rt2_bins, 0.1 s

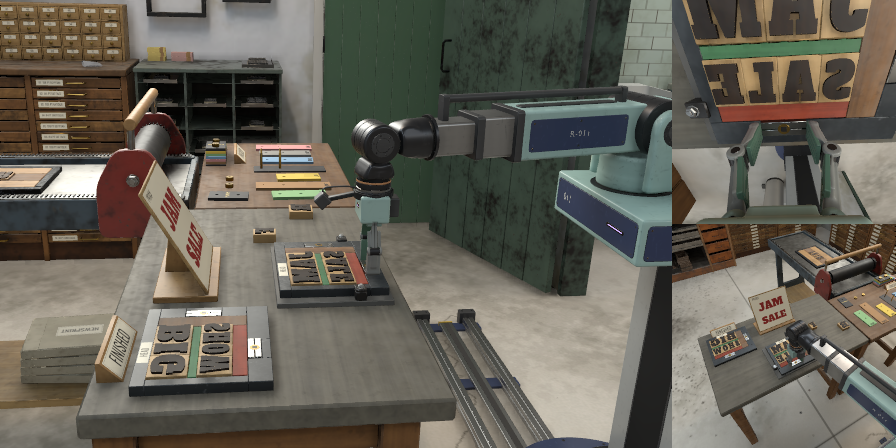R 614 108 898, 0 0 -100, -1 -100 0, 55. Camera 861 1327 1395, -14 -94 -32, -99 14 3

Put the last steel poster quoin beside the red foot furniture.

0 128 128 128 128 128 128 81
